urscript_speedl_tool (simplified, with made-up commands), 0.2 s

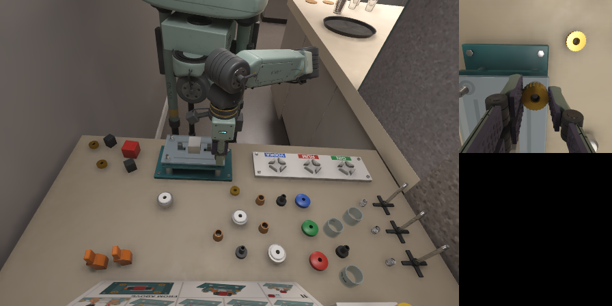R 16 473 434, 0 100 0, 3 0 -100, 26. Base. Camera 571, 7 73 68, 100 -9 0

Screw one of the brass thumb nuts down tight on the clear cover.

speedl(in_tool([0.003, -0.003, 0.001, -0.01, -0.03, 2.04]), a=5)
rq_move(211)
set_base([0.000, 0.000, 0.00])
